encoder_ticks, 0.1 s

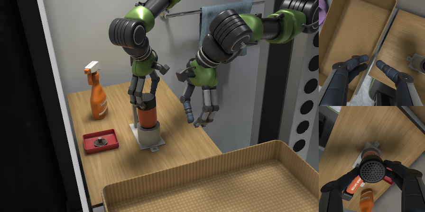R joints -37 43 33 0 -113 1, 520 106 157, 4 3 -100, 81 59 5, 49, tips 0 -33 144, 12 33 146, -12 33 146. L joints 22 -8 111 33 -90 81, 465 328 197, 25 23 -94, 29 -95 -15, 17, tips 0 18 145, 12 -16 147, -12 -17 147. Torso joints 765. Base. Camera 805 982 677, -30 -81 -51, -93 38 -5
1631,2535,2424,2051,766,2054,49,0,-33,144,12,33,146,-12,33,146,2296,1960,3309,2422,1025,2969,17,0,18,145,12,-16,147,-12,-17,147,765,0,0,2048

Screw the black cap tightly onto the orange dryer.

1635,2535,2422,2075,766,2091,35,0,1,132,12,5,137,-12,4,138,2297,1960,3308,2422,1025,2969,17,0,18,145,12,-16,146,-12,-17,147,765,0,0,2048
